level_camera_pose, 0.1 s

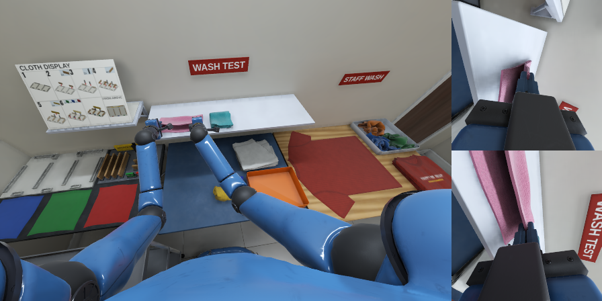R -154 562 642, -19 43 88, -9 -90 42, 7. L -366 561 625, -14 43 89, -6 -90 43, 3. Base. Head -6 52. Camera 1761, 0 79 62, 100 0 0
R461640411481543588491410542007 L409640406486543589494410543003 B500500500 E500500

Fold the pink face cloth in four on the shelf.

R461641409481542589492409541000 L409641405486542590494409541001
